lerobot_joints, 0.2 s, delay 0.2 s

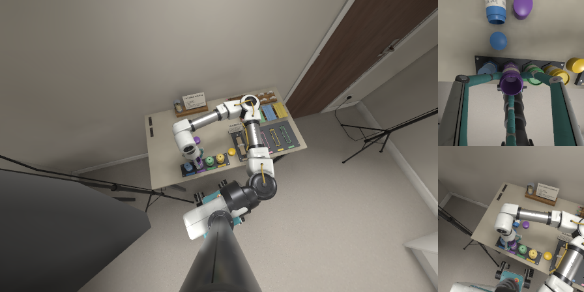R joints 90 27 -88 120 -88 93 38, 329 -6 122, -3 -3 -100, -58 -81 4, 46, tips 0 -28 198, 24 16 199, -27 16 199. Torso joints 377. Camera 49 -29 1016, 33 -15 -93, -42 -91 0
{"j1.pos": 90.4, "j2.pos": 27.1, "j3.pos": -88.0, "j4.pos": 119.6, "j5.pos": -88.2, "j6.pos": 93.5, "j7.pos": 38.1, "grip.pos": 26, "thumb_x.pos": 0.0, "thumb_y.pos": -27.7, "thumb_z.pos": 198.0, "index_x.pos": 24.3, "index_y.pos": 16.0, "index_z.pos": 199.0, "middle_x.pos": -27.2, "middle_y.pos": 16.4, "middle_z.pos": 199.0, "t1.pos": 376.8}

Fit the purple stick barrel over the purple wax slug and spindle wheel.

{"j1.pos": 87.4, "j2.pos": 27.2, "j3.pos": -90.5, "j4.pos": 119.4, "j5.pos": -92.6, "j6.pos": 91.4, "j7.pos": 37.7, "grip.pos": 18, "thumb_x.pos": 0.0, "thumb_y.pos": 6.7, "thumb_z.pos": 186.7, "index_x.pos": -20.9, "index_y.pos": -12.7, "index_z.pos": 176.1, "middle_x.pos": 20.5, "middle_y.pos": -12.8, "middle_z.pos": 175.1, "t1.pos": 376.7}
